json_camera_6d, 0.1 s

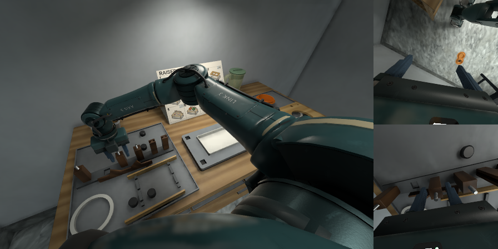R -269 126 548, 1 74 67, 89 -31 34, 46. L -453 291 59, 0 74 67, 71 47 -52, 110. Base. Head -35 42. Camera 539, 0 -74 -67
{"right": {"position": [-0.269, 0.126, 0.548], "rotation": [-0.459, -0.595, 0.660, 0.888, -0.312, 0.336], "gripper": 0.046}, "left": {"position": [-0.453, 0.291, 0.059], "rotation": [0.700, -0.478, 0.530, 0.714, 0.474, -0.516], "gripper": 0.110}, "base": [0.000, 0.000, 0.000], "head": [-0.617, 0.733]}

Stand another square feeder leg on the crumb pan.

{"right": {"position": [-0.269, 0.126, 0.549], "rotation": [-0.459, -0.595, 0.660, 0.888, -0.312, 0.336], "gripper": 0.006}, "left": {"position": [-0.453, 0.291, 0.059], "rotation": [0.700, -0.478, 0.530, 0.714, 0.474, -0.516], "gripper": 0.110}, "base": [0.000, 0.000, 0.000], "head": [-0.616, 0.732]}
